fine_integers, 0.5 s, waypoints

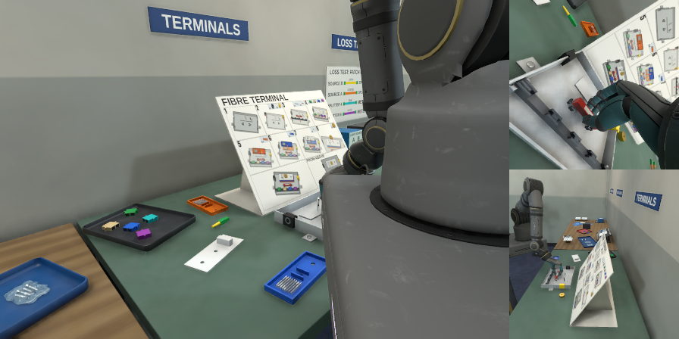R 132 -342 29, -11 -19 -98, 79 -61 3, 6, tips 12 28 104, 20 47 105, 5 47 105. Base. Camera 195 273 292, 18 -95 -27, -98 -17 -5
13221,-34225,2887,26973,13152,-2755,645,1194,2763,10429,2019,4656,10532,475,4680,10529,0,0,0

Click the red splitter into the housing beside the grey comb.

13229,-34234,2160,26937,13083,-2736,0,1183,4184,9933,1886,4042,10308,440,3829,10124,4,-7,0
